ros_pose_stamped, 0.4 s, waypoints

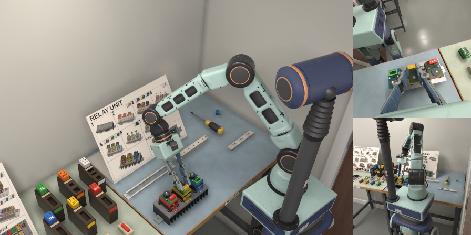R 270 301 124, -59 -6 -81, -10 99 1, 25. Base. Camera -536 1030 1382, 58 -49 -65, -62 -78 4
pose: {position: {x: 0.2704, y: 0.3014, z: 0.1243}, orientation: {x: 0.051, y: -0.950, z: 0.013, w: 0.309}}
gripper: {position: 0.0248}
base: {forward: 0.0000, left: 0.0000, turn_left: 0.000}

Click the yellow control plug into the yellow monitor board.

pose: {position: {x: 0.2700, y: 0.3015, z: 0.1243}, orientation: {x: 0.051, y: -0.950, z: 0.013, w: 0.307}}
gripper: {position: 0.0380}
base: {forward: 0.0002, left: 0.0000, turn_left: 0.000}
